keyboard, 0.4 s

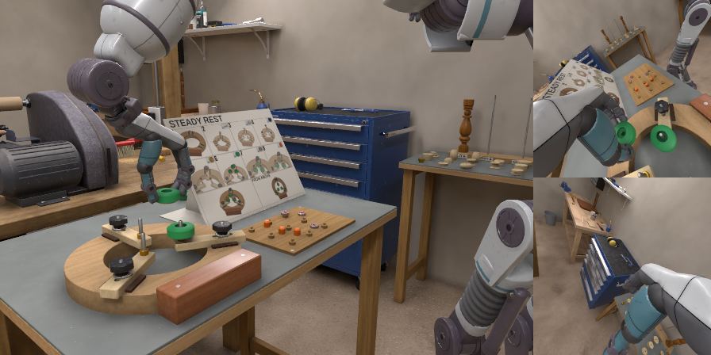R 532 -200 1515, 0 100 0, -5 0 100, 119, tips 21 -14 152, 30 130 154, 6 130 155. L -209 234 835, 0 100 1, -61 1 -79, 46, tips 22 -24 153, 34 -90 155, 9 -90 154. Base. Camera 373, 0 24 97, 100 0 0

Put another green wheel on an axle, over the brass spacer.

L> a36 f4 s39 x14
